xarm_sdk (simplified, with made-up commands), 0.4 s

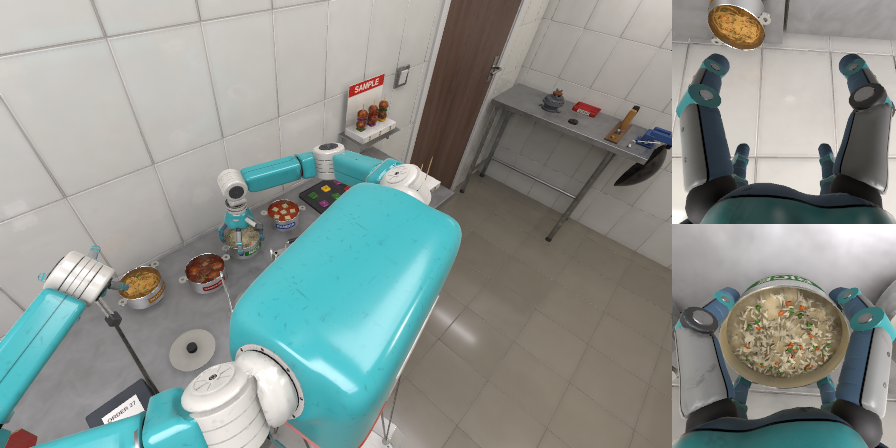R 477 -152 41, -1 1 -100, 77 64 0, 104, tips 0 -59 124, 59 0 123, 0 58 123, -57 0 123. L 494 248 248, 68 -11 -72, -40 77 -50, 125, tips 0 69 123, 69 0 124, 0 -69 124, -69 0 124. Base. Camera -133 340 863, 35 -62 -70, -84 -54 6
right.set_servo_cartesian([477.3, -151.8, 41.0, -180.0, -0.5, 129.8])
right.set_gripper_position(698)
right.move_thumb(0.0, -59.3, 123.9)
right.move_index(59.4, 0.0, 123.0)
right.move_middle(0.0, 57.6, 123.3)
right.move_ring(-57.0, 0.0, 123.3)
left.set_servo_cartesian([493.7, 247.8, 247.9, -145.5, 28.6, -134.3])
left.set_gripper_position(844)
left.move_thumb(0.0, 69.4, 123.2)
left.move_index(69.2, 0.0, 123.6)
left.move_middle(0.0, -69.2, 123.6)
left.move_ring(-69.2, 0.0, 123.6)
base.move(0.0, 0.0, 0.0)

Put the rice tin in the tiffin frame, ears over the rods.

right.set_servo_cartesian([477.6, -151.8, 61.2, -180.1, -0.5, 129.8])
right.set_gripper_position(597)
right.move_thumb(0.0, -45.0, 124.7)
right.move_index(31.5, 0.0, 123.0)
right.move_middle(0.0, 30.7, 122.1)
right.move_ring(-30.0, 0.0, 122.3)
left.set_servo_cartesian([493.8, 247.9, 247.8, -145.5, 28.6, -134.3])
left.set_gripper_position(843)
left.move_thumb(0.0, 69.3, 123.2)
left.move_index(69.6, 0.0, 123.5)
left.move_middle(0.0, -69.6, 123.5)
left.move_ring(-69.6, 0.0, 123.5)
